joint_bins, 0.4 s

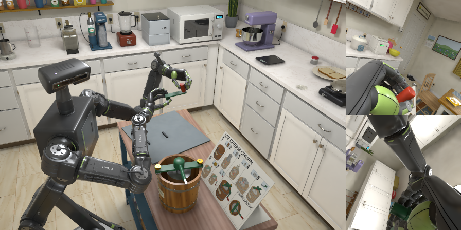R joints 70 1 -78 105 -19 -34 -2, 436 263 1212, 88 45 14, -47 85 22, 26, tips 15 26 124, 21 66 125, 4 68 125, -13 67 122, -27 71 109. L joints 54 23 21 102 73 -95 41, 511 256 1286, 17 -92 -36, -95 -6 -29, 16, tips 15 -32 124, 21 -63 125, 4 -63 125, -12 -62 122, -27 -61 109. Torso joints 448. Base. Camera 489 -1047 1946, -1 84 -54, 100 3 1

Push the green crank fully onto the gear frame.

128 128 128 128 128 128 128 38 128 132 128 128 125 128 128 123 128 128 122 128 128 123 128 128 128 128 128 128 128 128 4 128 128 128 128 128 128 128 128 128 128 128 128 128 128 128 128 128 128 128
